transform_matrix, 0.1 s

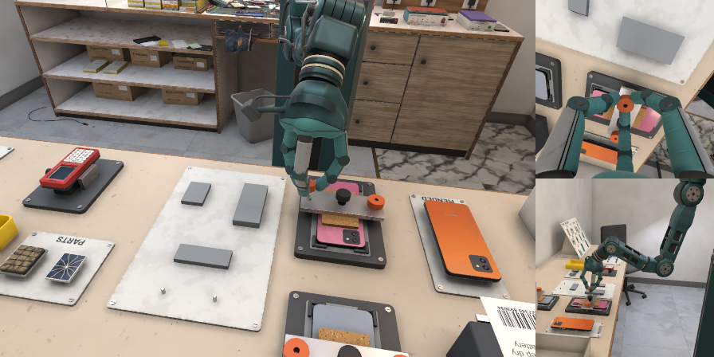R 463 164 874, 11 5 -99, -99 -4 -12, 19, tips 0 -17 151, 16 9 151, -17 10 151. Base. Camera 891 276 1208, -74 -31 -60, -41 91 3
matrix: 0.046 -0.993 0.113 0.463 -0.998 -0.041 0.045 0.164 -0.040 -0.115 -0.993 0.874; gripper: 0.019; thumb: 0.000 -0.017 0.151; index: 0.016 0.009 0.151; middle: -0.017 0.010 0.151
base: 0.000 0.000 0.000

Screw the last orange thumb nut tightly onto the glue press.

matrix: 0.208 -0.977 0.034 0.455 -0.978 -0.208 0.011 0.165 -0.003 -0.036 -0.999 0.874; gripper: 0.005; thumb: 0.000 0.000 0.142; index: -0.007 -0.005 0.136; middle: 0.005 -0.003 0.138
